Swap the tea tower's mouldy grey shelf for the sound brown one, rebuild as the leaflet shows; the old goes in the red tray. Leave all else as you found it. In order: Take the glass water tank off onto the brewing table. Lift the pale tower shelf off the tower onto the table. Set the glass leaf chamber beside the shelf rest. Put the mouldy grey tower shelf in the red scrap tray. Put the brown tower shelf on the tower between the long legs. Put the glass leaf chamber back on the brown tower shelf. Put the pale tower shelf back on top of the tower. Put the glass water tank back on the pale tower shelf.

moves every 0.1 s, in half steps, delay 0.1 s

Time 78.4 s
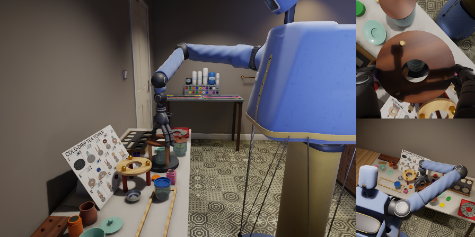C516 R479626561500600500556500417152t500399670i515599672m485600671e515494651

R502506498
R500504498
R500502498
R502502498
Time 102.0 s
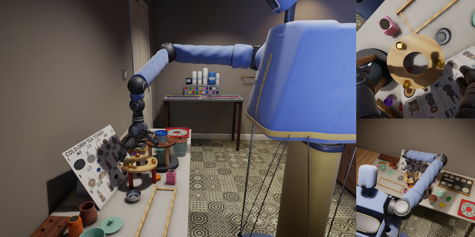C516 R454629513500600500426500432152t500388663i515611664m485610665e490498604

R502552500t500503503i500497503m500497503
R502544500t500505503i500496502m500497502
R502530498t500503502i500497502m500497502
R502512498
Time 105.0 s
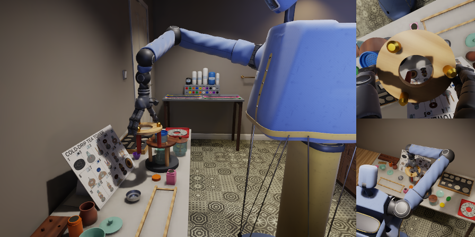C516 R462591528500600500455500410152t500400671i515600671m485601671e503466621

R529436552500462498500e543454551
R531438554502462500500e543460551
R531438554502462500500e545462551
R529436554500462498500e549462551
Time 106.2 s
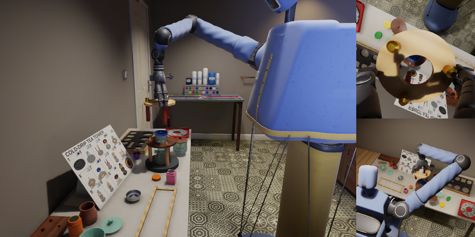C516 R478571560501600499531499405152t500400671i515600671m485601671e528451651

R504594504502496500500e476552504
R504584500500498500500e476562506
R504562500e483560511
R504540500
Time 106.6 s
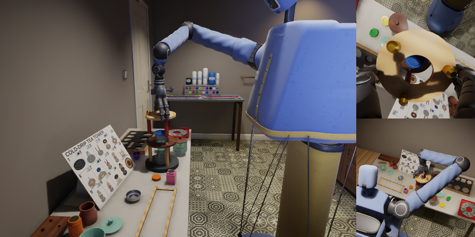C516 R478589561501600500534499406152t500400671i515600671m485601671e523463651

R504524498
R502510496
R502502496
hold
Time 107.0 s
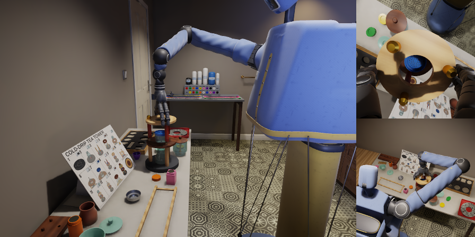C516 R479594561501600500534499406152t500400671i515600671m485601671e522466651

hold
hold
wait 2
R502498496
R500500496500502500500
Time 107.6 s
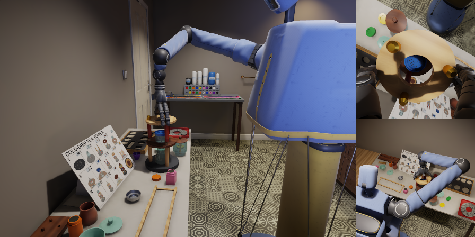C516 R478594561501600499534499406152t500400671i515600671m485601671e522466651

R500504498
R500504498t500520508i500481508m500480508
R502504498
R502504498
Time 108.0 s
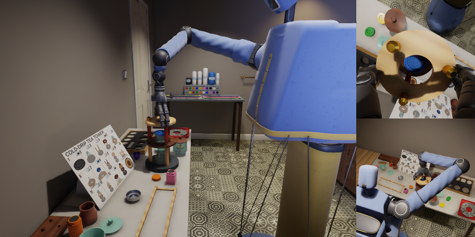C516 R478596561501600499533499405152t500400671i515600672m485601671e522467651

R502504498
R502504498
R502504498
R502504498
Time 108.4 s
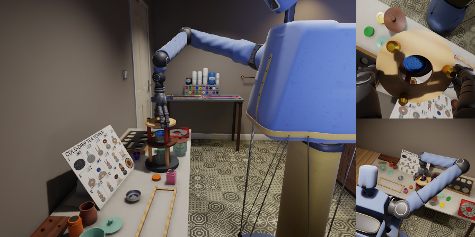C516 R478598561501600499533499406152t500399671i515600672m485600672e521469651

R502504498
R502502498
R502502498
R502502496i500483507
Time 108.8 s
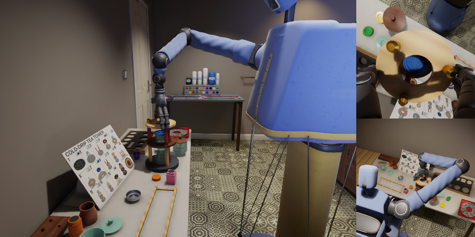C516 R478599561501600499533499406152t500399671i515600672m485600672e521470651

R502504498
R502506498
R502496498
hold
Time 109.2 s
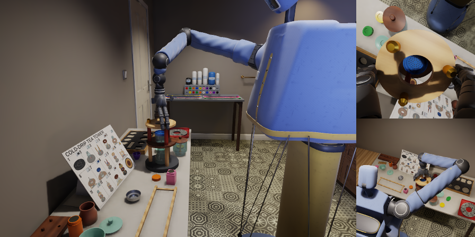C516 R478599561501600499533499406152t500399671i515600672m485600672e521470651

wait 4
R502498498t500513505i500490504m500489505
Rt500502501i500498501m500498501
Rt500499499i500501499m500501499
Rt500498498i500503498m500503498
Rt500497497i500504497m500503497
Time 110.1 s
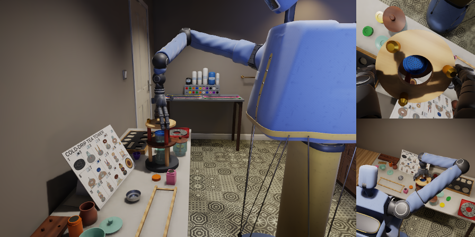C516 R478599561501600499533499406152t500397670i515601671m485602671e521470651

Rt500494495i500506495m500506495
Rt500493496i500506496
hold
Rm500503499
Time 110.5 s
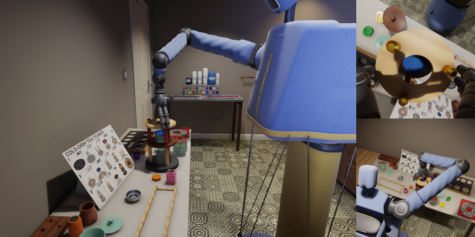C516 R478599561501600499533499405152t500391665i515607667m485607666e521470651

Rt500499499i500502499
Ri500501499
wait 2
R502484498
R502464498
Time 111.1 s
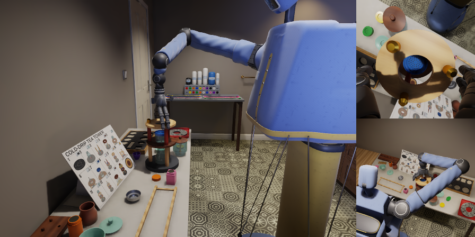C516 R478598561501600499533499405152t500389664i515609665m485610665e521469651

R502436496
R504414498e524456507
R510412507502498500500e531452514
R519426517502494500500t500503503i500497503m500494504e537464522
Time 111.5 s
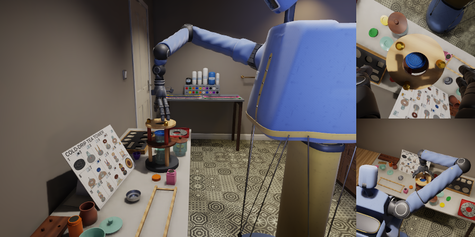C516 R479583562500600499533499406152t500389664i515609665m485610665e526460653

R536452538500488500500t500511508i500489508m500487509e550484541
R548474559500482500500t500512508i500489508m500487509
R562492574500478500500t500512508i500488508m500488508
R567502580502478498500t500510507i500489507m500488506
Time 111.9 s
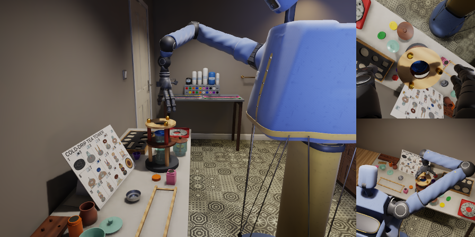C516 R488576574499600499545499410152t500401672i515599673m485597674e539459665

R567520578502478498500t500509505i500489505m500488504e576530571
R562536574502478500500t500510503i500488503m500488502e572538565
R554556566502480500500t500510501i500489501m500487501e561552558
R547574555502484500500t500506500i500488500m500489500e547558547
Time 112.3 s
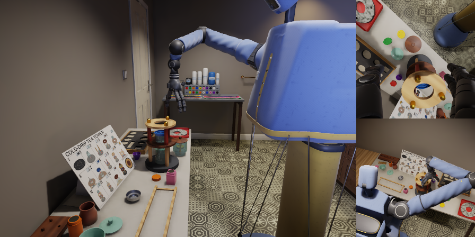C516 R501584590499600499558500419147t500413677i515584678m485581679e554467679

R538590540502488498500t500504500i500489500m500489500e528560536
R526596530502490500500t500509500i500489500m500497500e514560525
R517600519t500509500i500496500m500497500e501556514
R513602511500496500500t500509500i500496500m500497500e494554508
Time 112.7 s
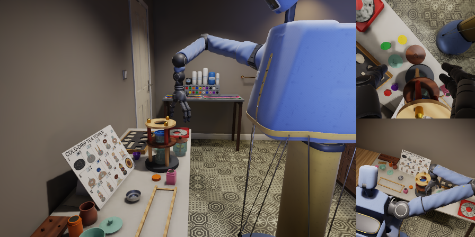C516 R507605598500600500564500423127t500423677i515572678m485573679e557479684

R508598504t500502500i500499500m500499500e486552503
R504592500t500506502i500491501m500492501
R502566498t500502499i500499500m500498500e492550503
R502538498t500503499e507552510
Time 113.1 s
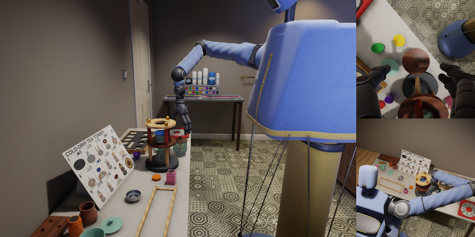C516 R508625599501600500565500424116t500428678i515567679m485567679e552489683

R502514498t500507500i500495500m500496500
R502506498t500500499i500501499m500501499
R500498496
Rt500497499
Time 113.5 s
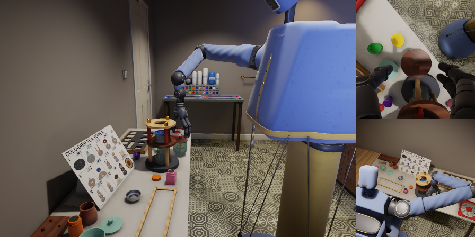C516 R508627599500600500565500424115t500430677i515567678m485568678e553493684

Rm500502500
hold
hold
R502510498e508528506
R500528498e507546508
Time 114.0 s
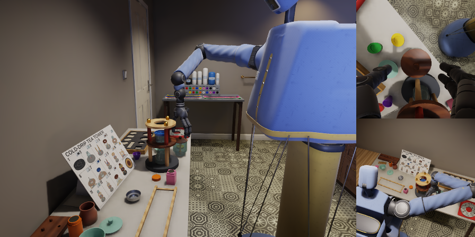C516 R508628599500600500565500424118t500429677i515569678m485570678e553495684

R500548498
R500558498
R500560496
R502556498t500506500i500495500m500496500
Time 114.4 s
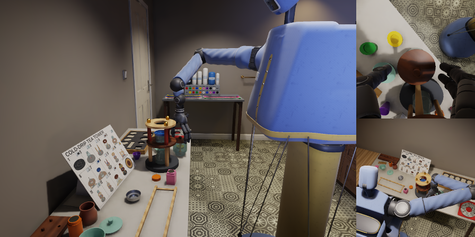C516 R507640599501600500565500424118t500429677i515569678m485570678e550503683

R504542498i500494500m500495500
R504528498
R502512498m500496500
Rt500501500m500497500
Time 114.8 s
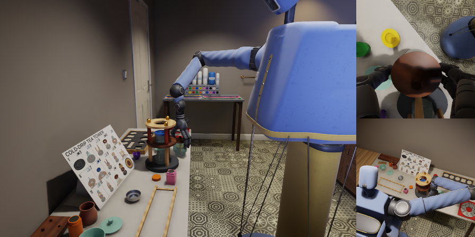C516 R508648599500600500565500424107t500435676i515563678m485565678e549507682

Rt500497500i500499500m500499500
Rt500503501i500493501m500496501
Rt500502500i500496500m500497500
Rt500511500i500488500m500489500
Rt500511500i500495500m500489500
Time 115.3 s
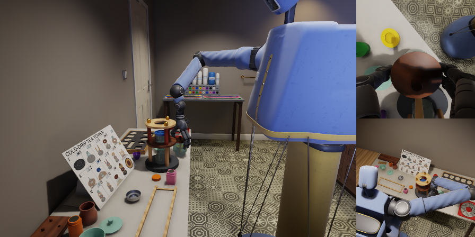C516 R507648599500600500565500424101t500437677i515559678m485561678e549507683

Ri500500501m500490500
Rt500499500i500497500m500499500
Rt500508500i500489500m500492500
Rt500517499i500482499m500486499
Rt500521499i500481499m500483499
Rt500524498i500479498m500481498
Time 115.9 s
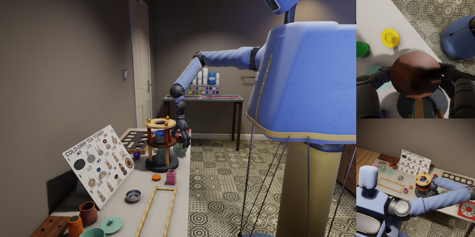C516 R507648599500600500565500424090t500442677i515555678m485554678e549507683

Ri500479498
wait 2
R502490498
R502478498
R502460498
R502442496
R502416496
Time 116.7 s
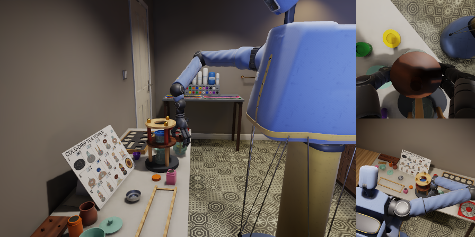C516 R508642599500600500565500424090t500442677i515555678m485554678e552504684

R500400498e527458514
R502392498e525448512
R502390496e525450510
R500388496e525454510
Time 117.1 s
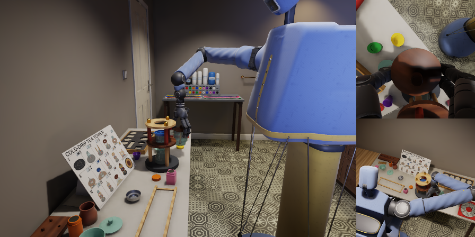C516 R508622599499600500565500424089t500442677i515555678m485551678e557494686

R502392498i500478498m500486499e526458508
R500388498e524452505
R502390496e522460505
R500388494e520458503
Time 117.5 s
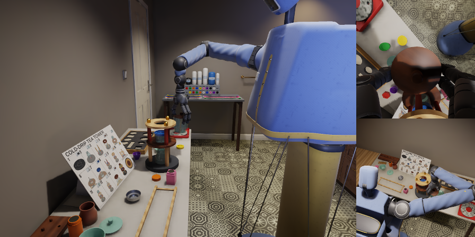C516 R508599599499600500565500424089t500442677i515555678m485551678e562485688

R499390492e516454499
R491392483502502500500e503454490
R482394473e489448481
R471402458500504498500e472438466
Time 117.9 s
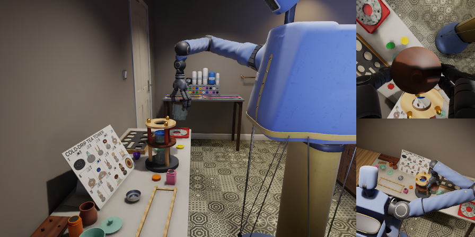C516 R506576597499600500564501424089t500442677i515555678m485551678e563474686

R461412445500506498500e461430455
R452430433500506498500e454412441
R445446424500506500500e453390423
R441462418500506500500e451390413
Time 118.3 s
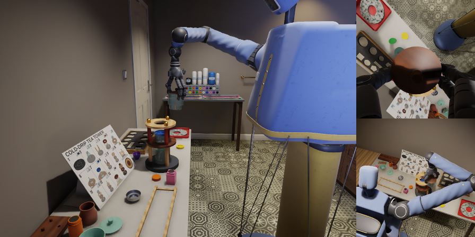C516 R497560585500600500561500421089t500442677i515555678m485551678e552453672

R441474418500508500500e445424416
R443494422500508502500e438468430
R448514431500506502500e437498444
R459538447500504502500e442518458
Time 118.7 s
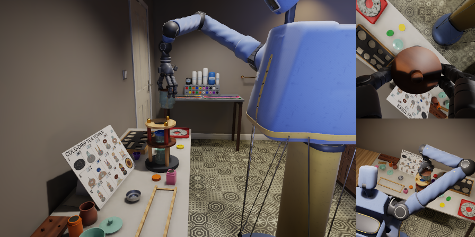C516 R484557568500600501557500418089t500442677i515555678m485551678e539442654

R474556464e452532473
R487564479498502502500e465538490
R499562490e474540500
R502546496e484532505
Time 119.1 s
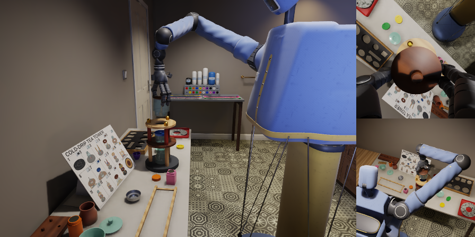C516 R478569561500600501555500417089t500442677i515555678m485551678e530448650

R504528498
R504510498
R502502498
hold
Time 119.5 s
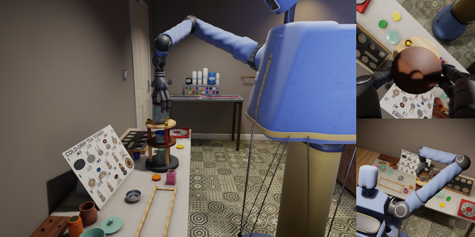C516 R478576561500600500555500417089t500442677i515555678m485551678e529451650

hold
hold
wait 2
R500492494502500496500
R497490492504500492500
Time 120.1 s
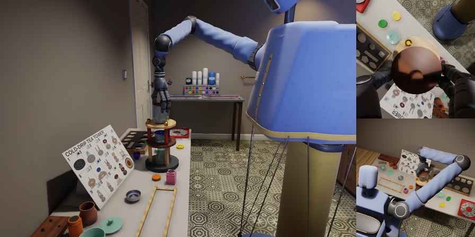C516 R478576561500600500555500417089t500442677i515555678m485551678e528451649

R495490490505500490500
R495492492504500492500
R498494496504500496500
R502494498502500498500
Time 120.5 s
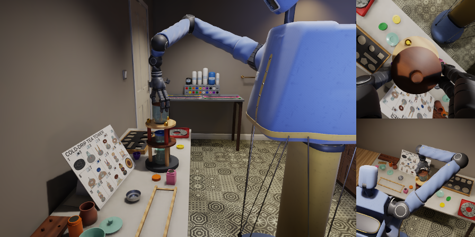C516 R477575560506600503555499417089t500442677i515555678m485551678e525449644

hold
R502494498
hold
hold
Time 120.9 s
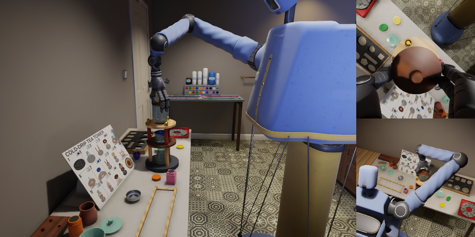C516 R477575560506600503555499417089t500442677i515555678m485551678e525449644

hold
R502498498
R502502498
R500504498
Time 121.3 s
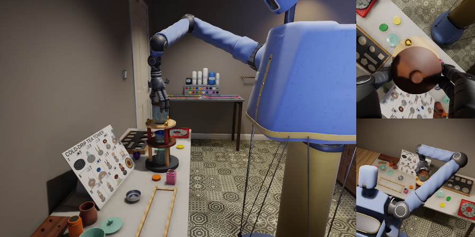C516 R477575560506600503555499417089t500442677i515555678m485551678e524450644

R500504498
R502506498
R502506498
R502506498
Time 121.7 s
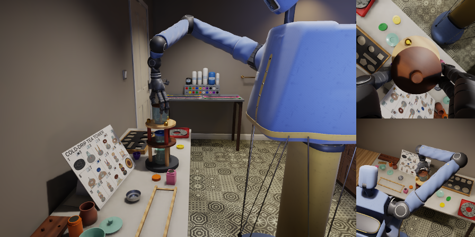C516 R476577560506600503555499417089t500442677i515555678m485551678e524451644

R502506498
R504508498
R502508496
R502506496
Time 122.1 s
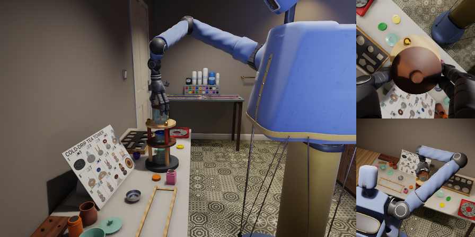C516 R476580560507600503555499417089t500442677i515555678m485551678e523453644

R502506498
R502506498e498504498
R502506498
R502504498
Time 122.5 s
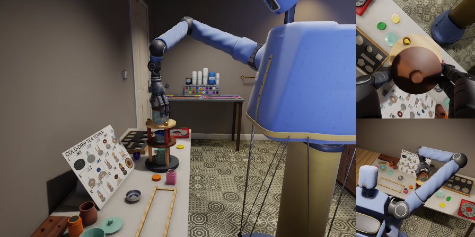C516 R476582560507600503555499417089t500442677i515555678m485551678e522453644

R502504498
R502504498
R502502498
R502502496
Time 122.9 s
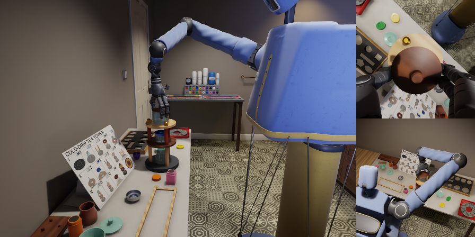C516 R476584560506600503555499417089t500442677i515555678m485551678e522454644

R502502496
R502504498
R502506498
R502496498
hold
